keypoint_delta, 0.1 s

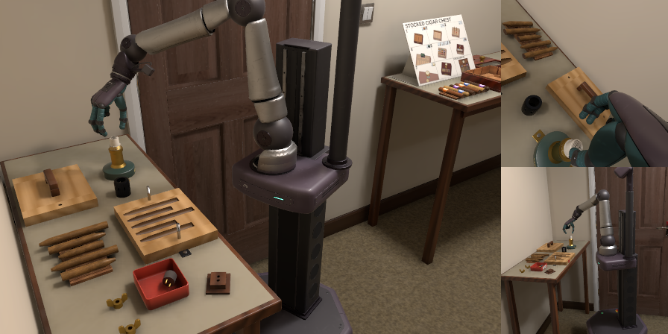R -403 516 1226, 0 100 0, -68 0 -73, 46, tips 15 17 124, 23 78 125, 6 78 125, -10 40 65, -21 39 59. Base. Camera 674, 0 47 88, 100 1 0

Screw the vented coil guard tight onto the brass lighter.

R509501470495501515506501485t499495500i500503500m500504500r499500501l500500501 B500500500
